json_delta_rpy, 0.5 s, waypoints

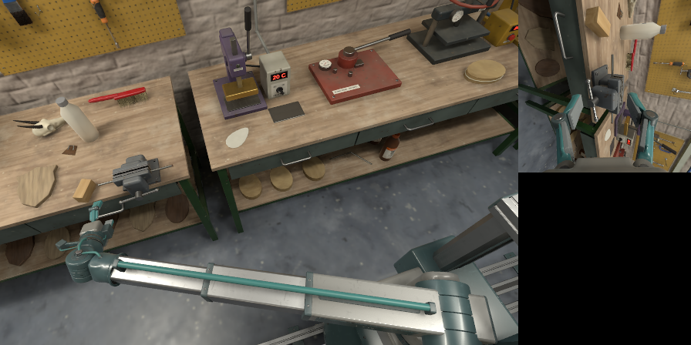R 858 -591 138, -2 -89 -45, -1 -45 89, 70. Base. Camera 435 -33 991, -11 -53 -84, -95 30 -6

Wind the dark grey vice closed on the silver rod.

{"done": true}
